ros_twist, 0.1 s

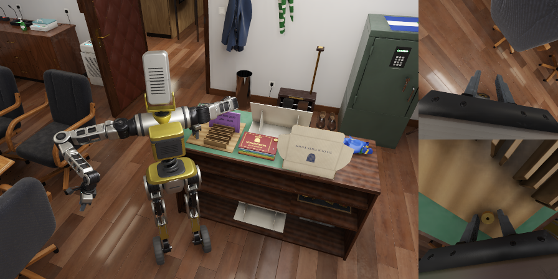R 370 -237 823, 0 -1 -100, -96 -28 0, 40. L -210 485 971, 5 46 -89, 99 8 9, 33. Base. Camera -1320 79 2170, 75 -19 -63, -26 -97 -2

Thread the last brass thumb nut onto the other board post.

right_twist: {linear: {x: 0.000, y: 0.000, z: 0.000}, angular: {x: 0.00, y: 0.00, z: 0.00}}
right_gripper: {position: 0.000}
left_twist: {linear: {x: 0.000, y: 0.000, z: 0.000}, angular: {x: 0.00, y: 0.00, z: 0.00}}
left_gripper: {position: 0.033}
cmd_vel: {linear: {x: 0.000, y: 0.000}, angular: {z: 0.00}}
